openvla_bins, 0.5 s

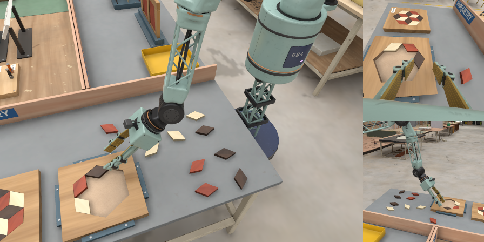R -275 138 977, -72 54 44, -18 -75 63, 70. Base. Camera 928, 5 -65 -76

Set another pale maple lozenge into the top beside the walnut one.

158 115 142 130 83 77 101 128 128 128
